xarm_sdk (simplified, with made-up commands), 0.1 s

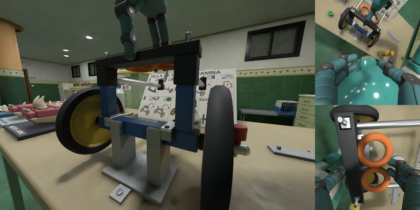R 419 -26 1135, 0 1 -100, 81 -58 0, 84, tips 0 -53 145, 12 48 147, -12 48 146. L 196 85 1321, 32 -38 -87, -16 -93 34, 42, tips 0 30 145, 12 -29 146, -12 -29 146. Base. Head -8 9. Camera 199 -13 1076, 98 -14 -15, -14 -99 0
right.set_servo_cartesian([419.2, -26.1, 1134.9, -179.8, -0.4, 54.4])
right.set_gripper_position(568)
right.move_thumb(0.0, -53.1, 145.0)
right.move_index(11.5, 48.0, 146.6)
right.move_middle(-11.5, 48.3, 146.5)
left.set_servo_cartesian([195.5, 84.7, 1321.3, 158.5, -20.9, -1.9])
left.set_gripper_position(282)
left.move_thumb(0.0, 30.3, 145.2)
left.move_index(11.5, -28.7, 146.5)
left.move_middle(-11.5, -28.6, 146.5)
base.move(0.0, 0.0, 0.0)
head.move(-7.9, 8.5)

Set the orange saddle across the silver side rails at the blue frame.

right.set_servo_cartesian([419.3, -25.8, 1135.0, -179.9, -0.4, 54.5])
right.set_gripper_position(590)
right.move_thumb(0.0, -55.1, 145.1)
right.move_index(11.5, 50.6, 146.6)
right.move_middle(-11.5, 50.9, 146.5)
left.set_servo_cartesian([231.7, 96.3, 1287.3, 158.5, -15.7, 6.1])
left.set_gripper_position(421)
left.move_thumb(0.0, 40.1, 145.1)
left.move_index(11.5, -39.7, 146.3)
left.move_middle(-11.5, -39.6, 146.3)
